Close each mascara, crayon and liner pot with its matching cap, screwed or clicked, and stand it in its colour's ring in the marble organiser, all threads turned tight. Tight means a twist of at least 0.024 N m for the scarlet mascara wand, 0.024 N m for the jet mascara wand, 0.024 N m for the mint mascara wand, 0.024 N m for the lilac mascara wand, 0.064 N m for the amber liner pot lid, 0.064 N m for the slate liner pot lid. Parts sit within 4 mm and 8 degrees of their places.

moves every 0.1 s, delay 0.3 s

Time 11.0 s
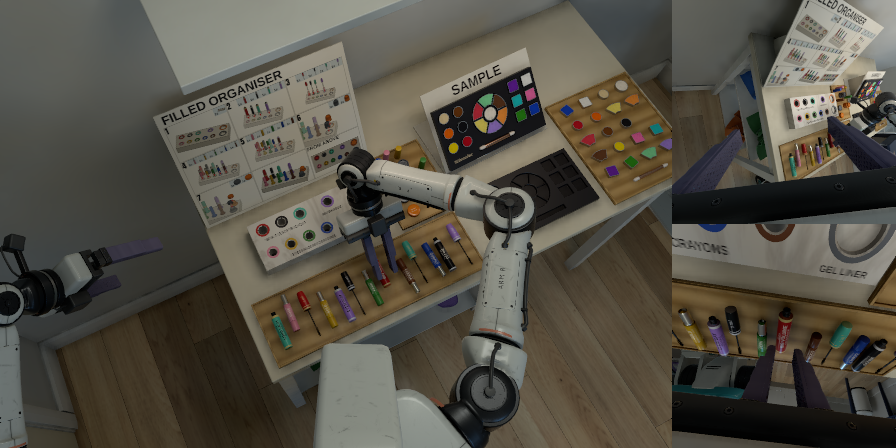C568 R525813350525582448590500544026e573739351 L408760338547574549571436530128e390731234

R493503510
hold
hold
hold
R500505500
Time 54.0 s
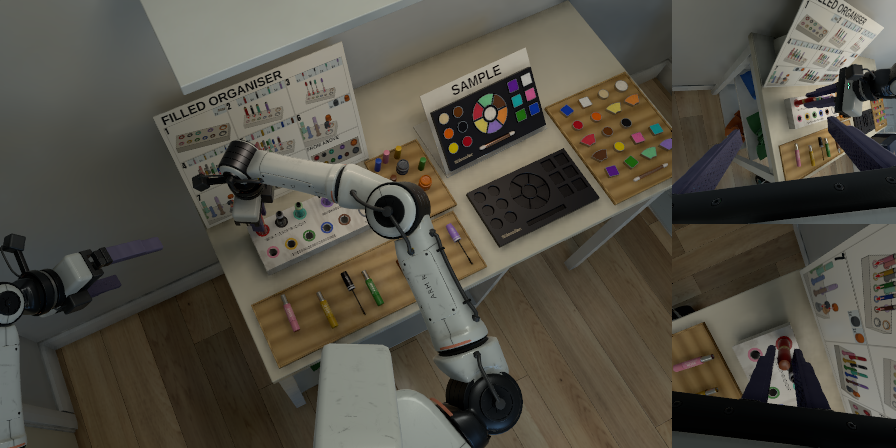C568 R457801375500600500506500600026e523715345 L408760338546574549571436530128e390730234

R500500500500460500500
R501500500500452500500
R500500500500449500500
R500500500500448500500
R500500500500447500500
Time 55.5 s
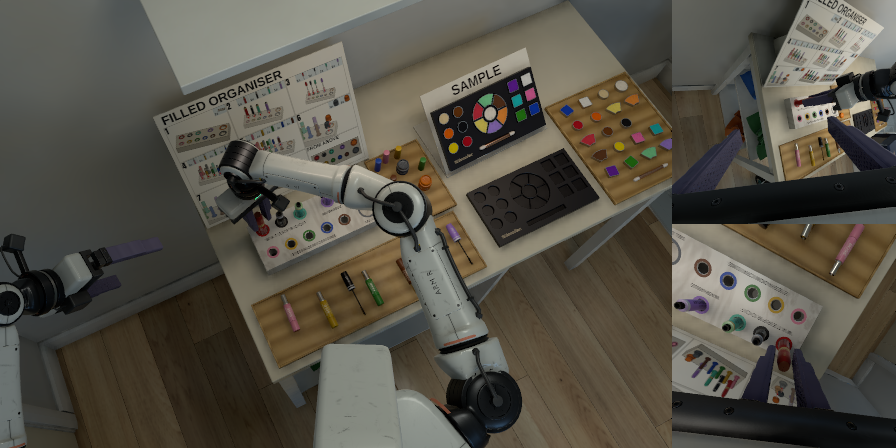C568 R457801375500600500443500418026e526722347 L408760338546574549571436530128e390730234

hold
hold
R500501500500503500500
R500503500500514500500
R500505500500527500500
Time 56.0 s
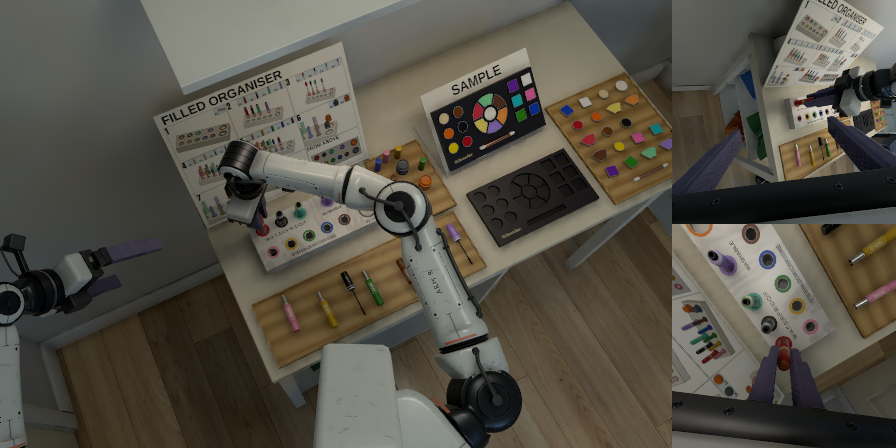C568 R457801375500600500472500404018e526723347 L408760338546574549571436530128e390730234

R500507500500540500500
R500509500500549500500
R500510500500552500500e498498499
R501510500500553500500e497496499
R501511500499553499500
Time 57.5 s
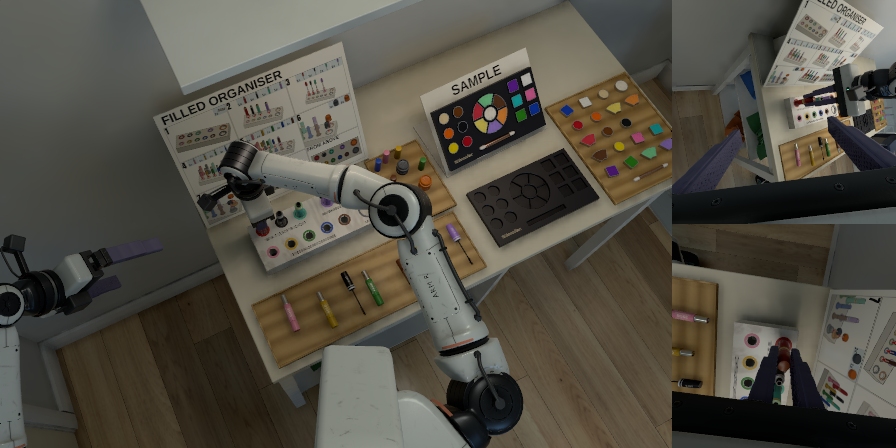C568 R457801375499600500465499594018e524718346 L409760338546574549571436530128e390730234

hold
hold
R502505499
R502501499500501499510
R501501499500501499508
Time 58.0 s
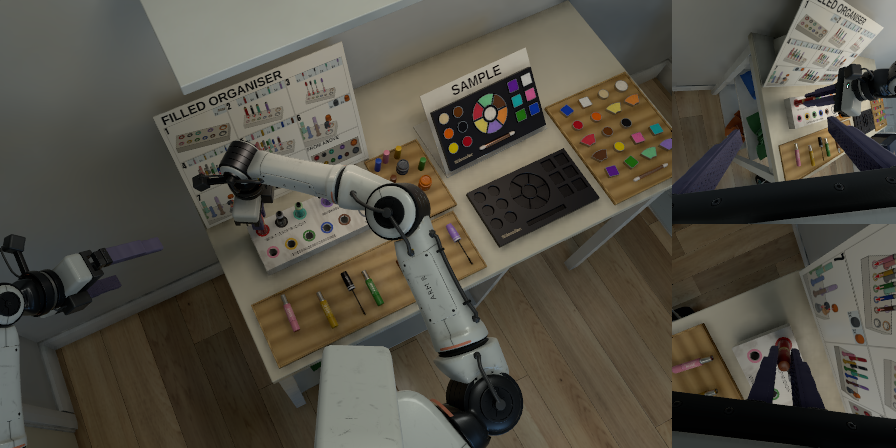C568 R457801376499600500506500600018e523716345 L409760338546574549571436530128e390730234

R501501499499500500500
hold
hold
hold
R499497500
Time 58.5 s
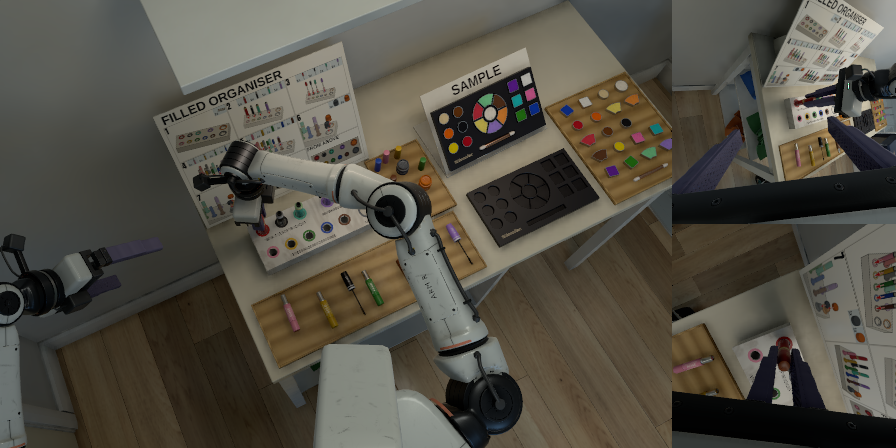C568 R457801375499600500507500600028e523715345 L408760338547574549571436530128e390730234

R500489500
R500479500500498500500
R501473499499489499500
R503472498498477499500
R506480496496463499500
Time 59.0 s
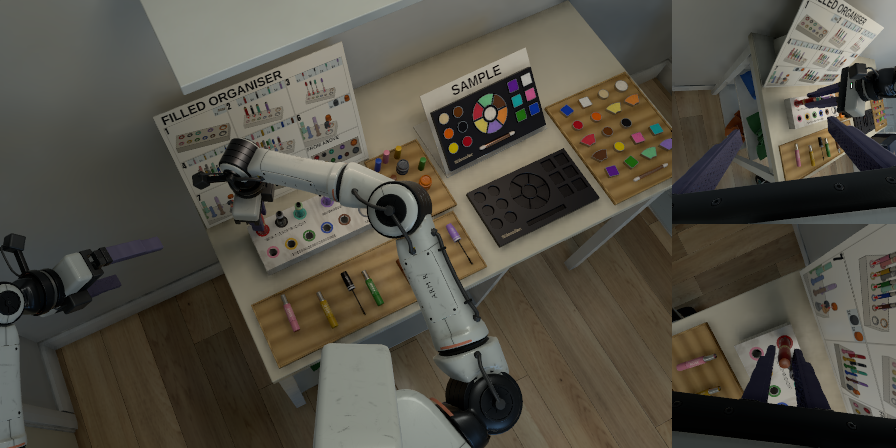C568 R457798375500600499506501600026e524715345 L408760338546574549571436530128e390730234

R510490494494453499497
R513496492493449500500
R514498491492448502500
R515499490492448503500
R516501490492449503500
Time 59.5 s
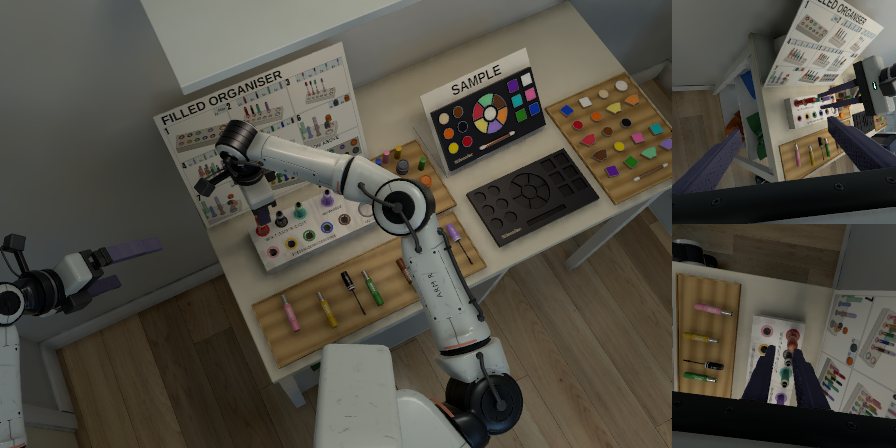C568 R461787373503600493446508584025e525712344 L408760338547574549571436530128e390730234

R517502489491449504500
R517503490490449506500
R517503489490449507500e513505505
R518504489490450508500e513504505
R518505489489450509500
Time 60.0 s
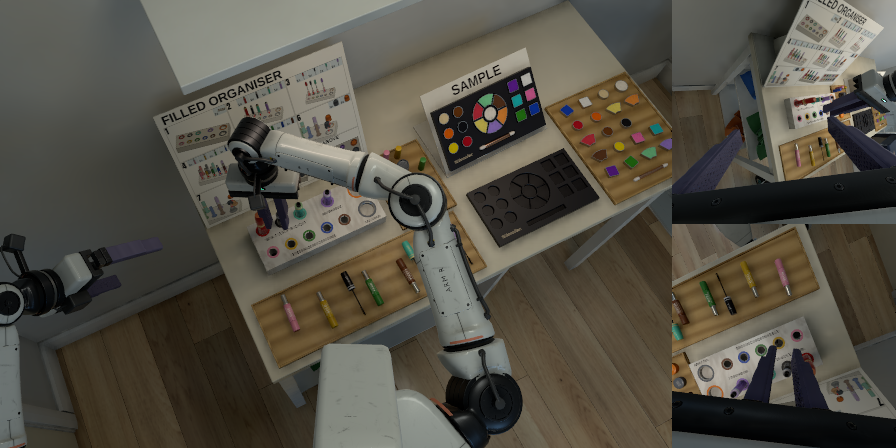C568 R470787367509598482401507489023e533716348 L408760338547574549571436530128e390730234

R518506489488450510500
R518506489487450511500
R518507488487451512500
R518507488487452513500
R519508488486452514500
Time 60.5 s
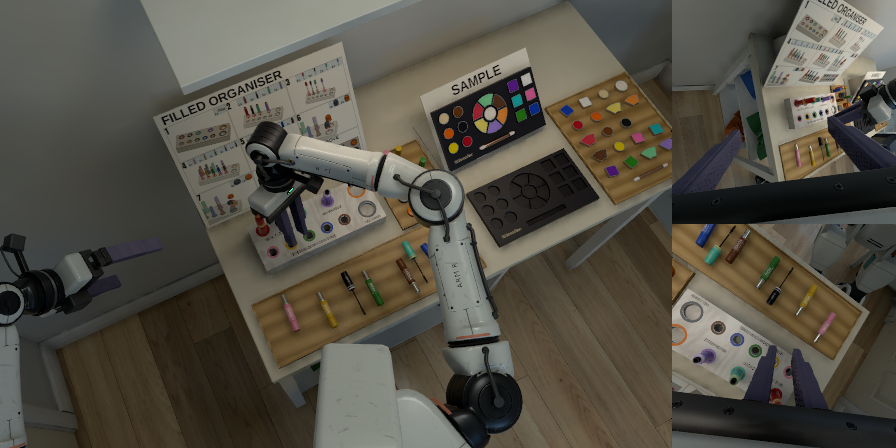C568 R480790361514595472454481413023e540721351 L408760338547574549571436530128e390730234

R519509489486452515500e513510503
R519510489485452516500e513510502
R519511488485453517500e514513502
R518512488484454518500e514514501
R518512489484454519500
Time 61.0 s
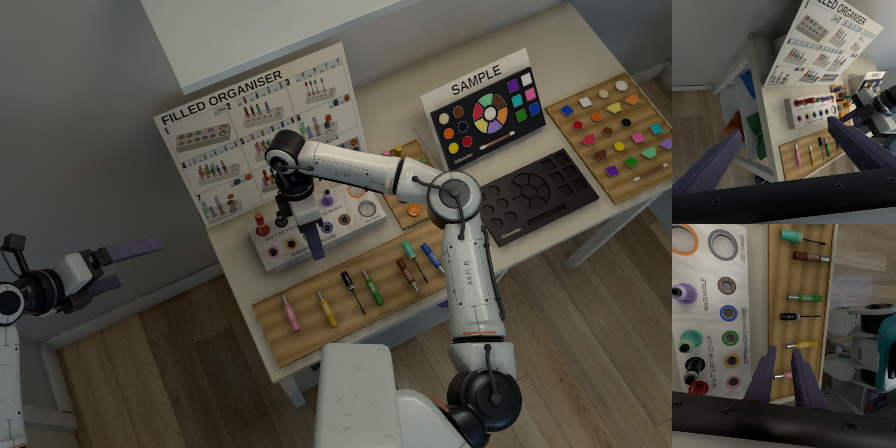C568 R491795354518591462547458423023e548727353 L408760338547574549571436530128e390730234

R518514489483454520500
R517516489483456521500
R517518490484459520500
R514519492486465518500
R511519494489473514500
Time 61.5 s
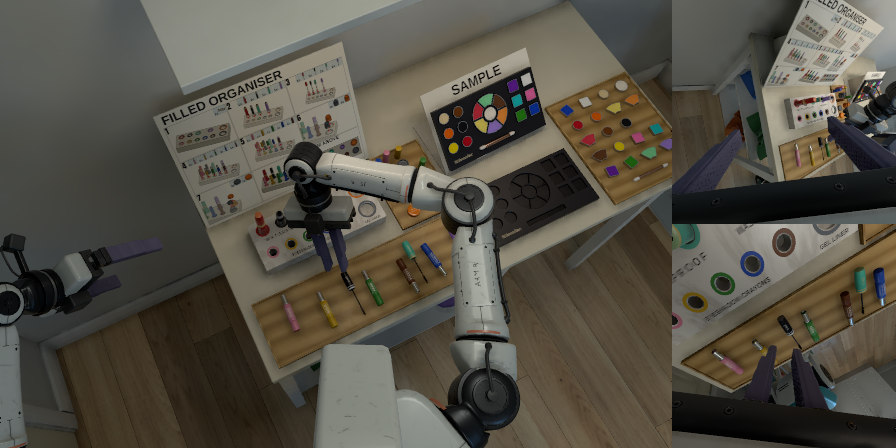C568 R500802348522586454596472494023e554734354 L408760338547574549570436530128e390730234

R507519496494485508500
R503516497e499504500
R501509499
R501503500
hold
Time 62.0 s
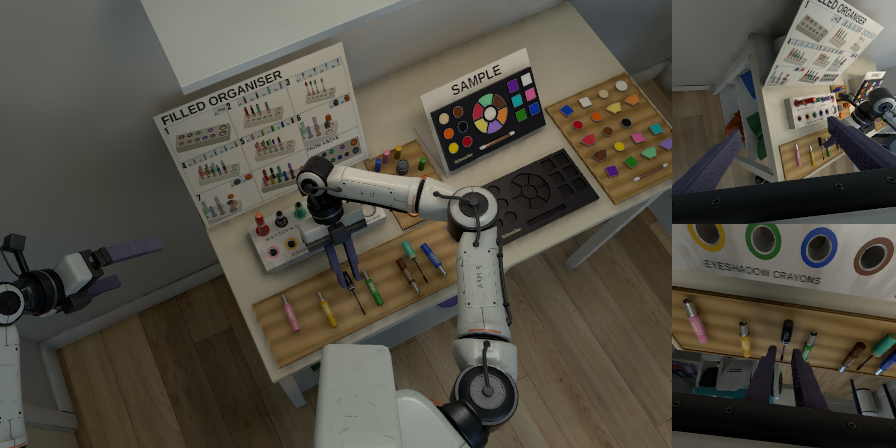C568 R506812345525582448590501544023e558742353 L408760338546574549571436530128e390730234

R500500500
R499501500
R499504500
R499509500
R500511500
R500511501
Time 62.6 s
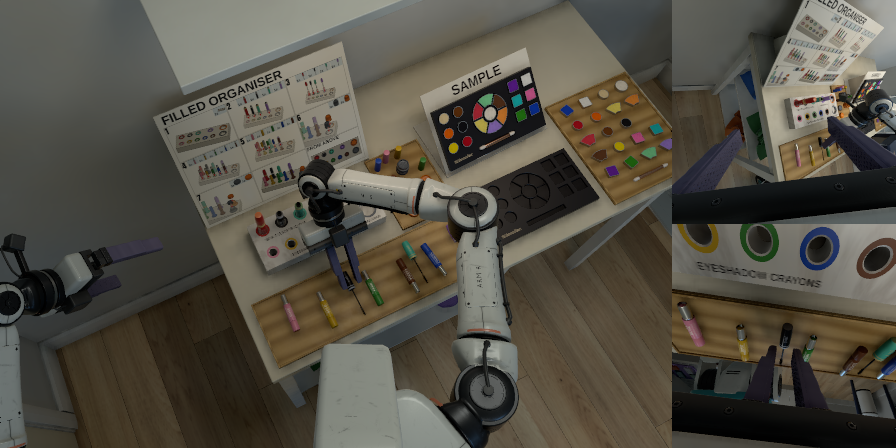C568 R506814345525582449590500544023e558743353 L408760338546574549571436530128e390730234

R500508501
R500505500500500500477
R500503499
hold
R500500500
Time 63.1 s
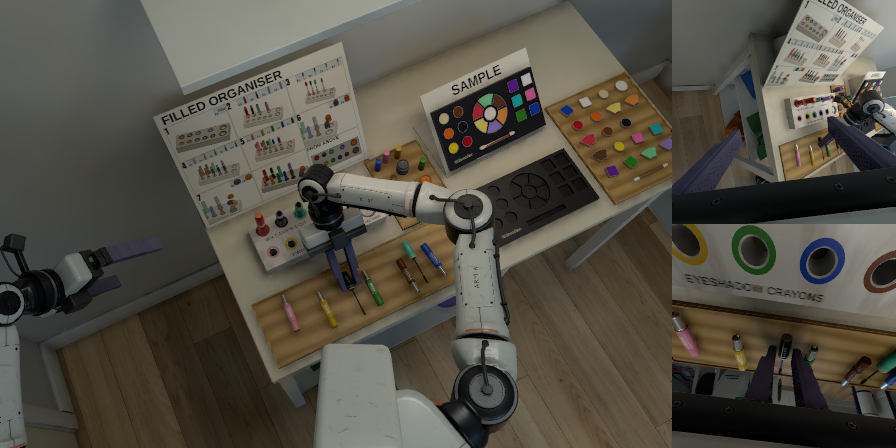C568 R506819345525582449590500544023e557745353 L408760338546574549571436530128e390730234

hold
hold
R500498500
R500490501
R499481501503500500500
R495474505510501501500
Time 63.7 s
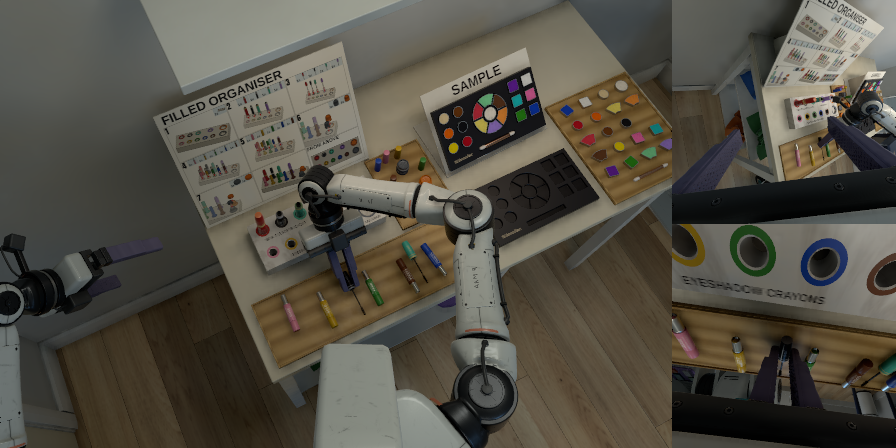C568 R506819345525582449590500544016e557745353 L408760338546574549571436530128e390730234

R491469510518502501500
R484466518526503502500
R476465524532504504500
R470466529536505507500
R466468532538505508500e490474499
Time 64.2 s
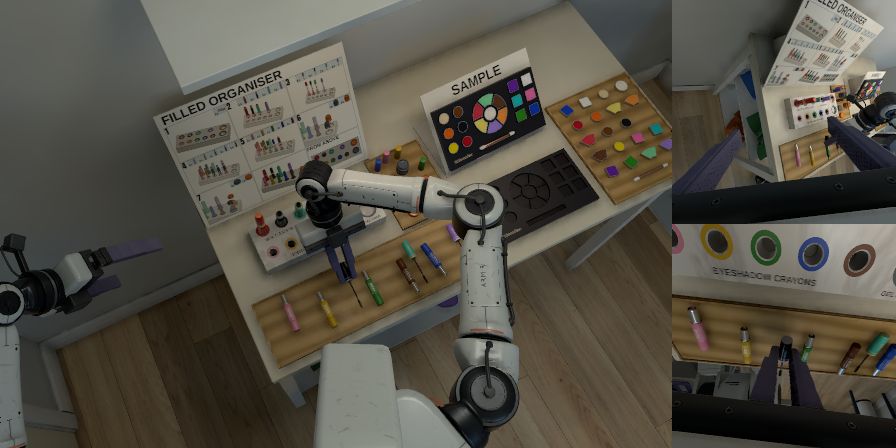C568 R504808347523589462591495542016e560738353 L408760338547574549571436530128e390730234

R464470533538505510500e483476498
R463473533537505512500
R464475532536504513500
R465477530535504514500
R471483526530503513500
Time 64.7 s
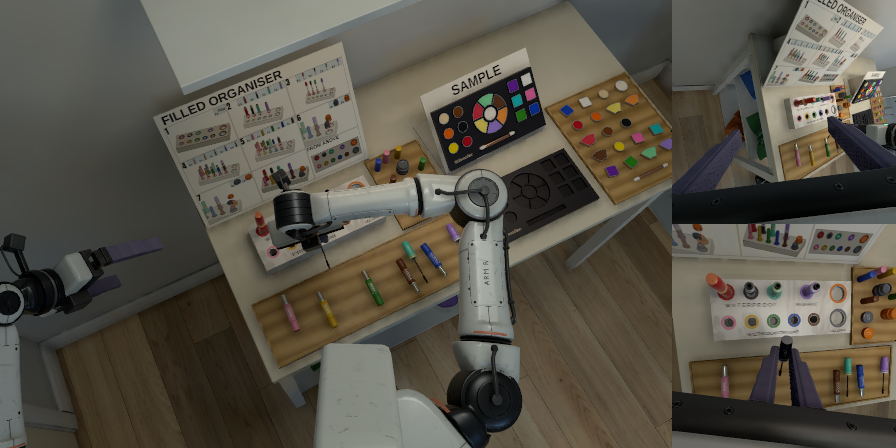C568 R487790363510596527596484524016e555724353 L408760338547574549571436530128e390730234

R477490520524501511500
R484497513516500508500
R490502507509500504500
R496502504504500502500
R499501501
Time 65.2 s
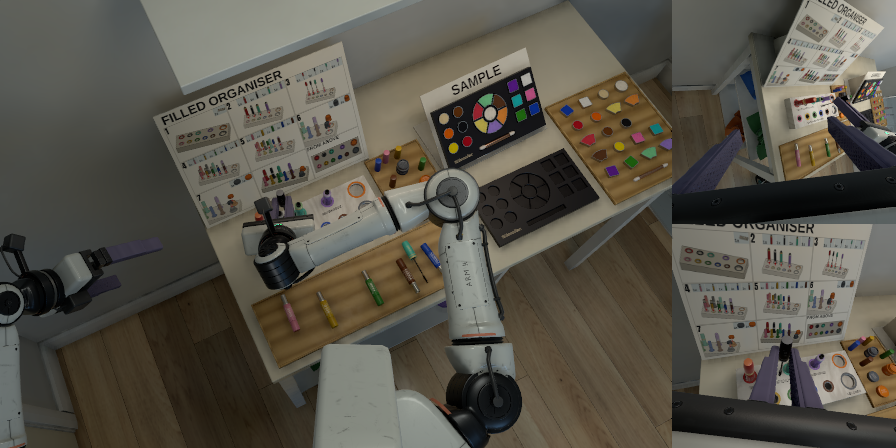C568 R470779378493564576599497511016e544722352 L408760338546574549571436530128e390730234

hold
hold
R500504501
R500507501
R500512501
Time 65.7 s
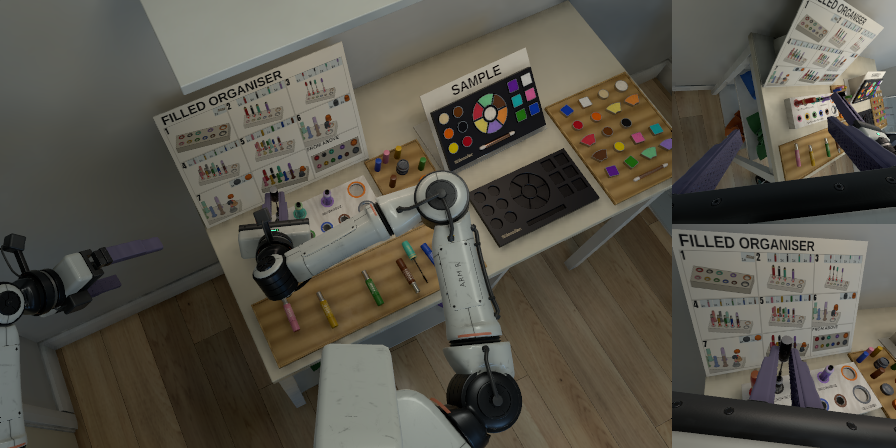C568 R467780380491557581599500511016e542723352 L408760338546574549571436530128e390730234

R500516500
R500518500501499500500
R500519500
R500515500500500500500
R500509500
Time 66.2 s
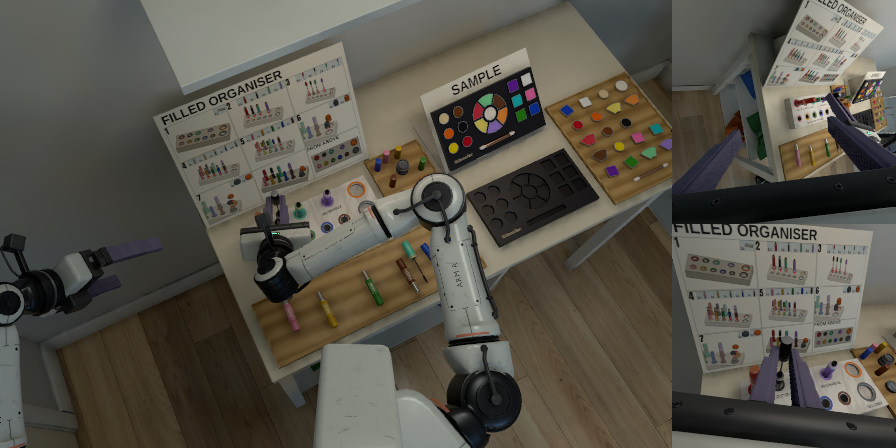C568 R467786381491557581599500511016e541726352 L408760338546574549571436530128e390730234

R500504500
hold
hold
hold
R500503500
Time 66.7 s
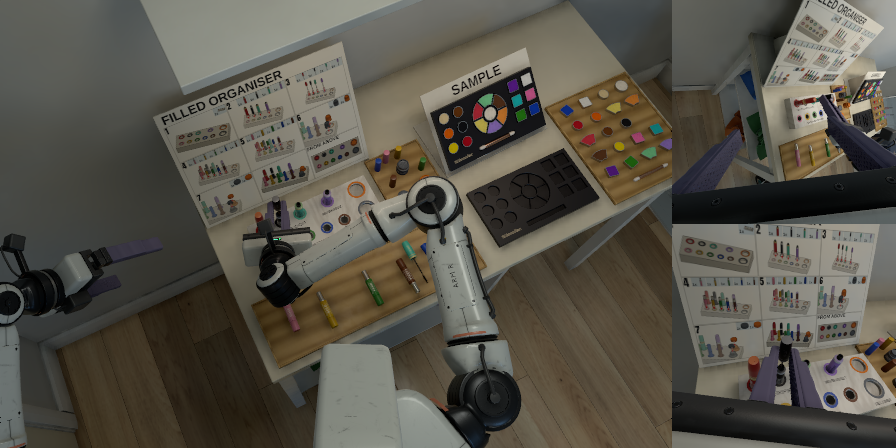C568 R467792381490557582599500512016e540729352 L408760338546574549571436530128e390730234

R500507500
R500511500
R500513499
R500512500
R500510500
R500508500
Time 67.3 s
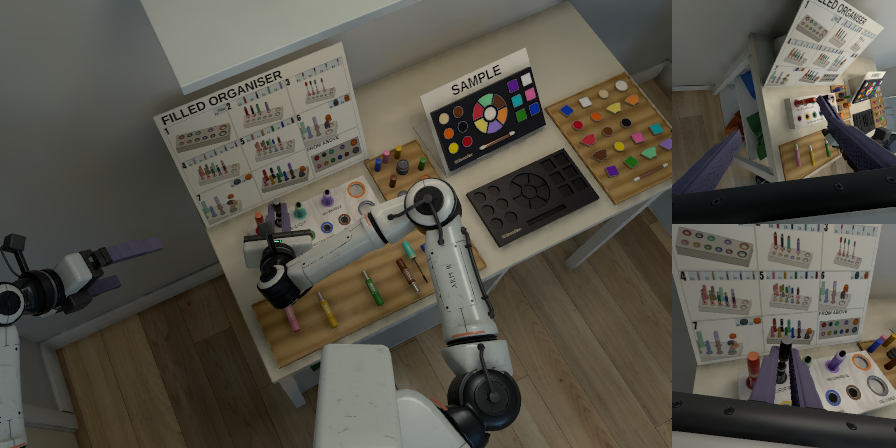C568 R467796380490557582599500511016e539732352 L408760338546574549571436530128e390730234

R500506500
R500504500
R500502500
hold
hold
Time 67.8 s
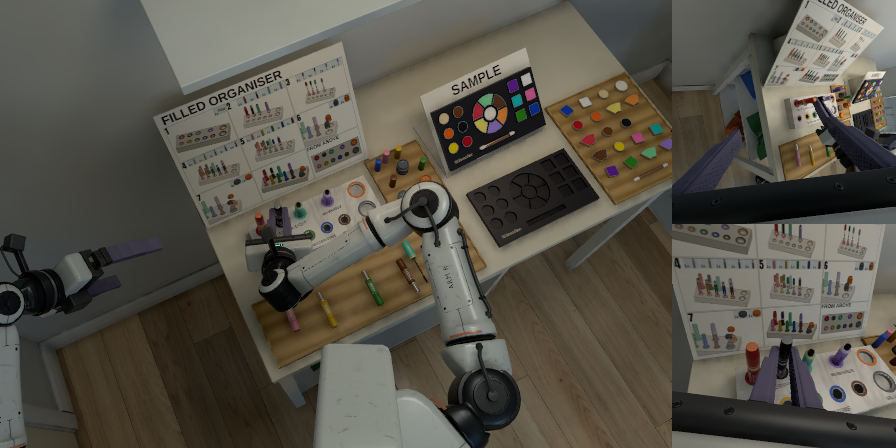C568 R467800381491557582599500511016e538733352 L408760338546574549571436530128e390730234

R500502500500500500510
R500501500500500500508
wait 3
R500500500
R500500500496497499500
R500500500490492498500
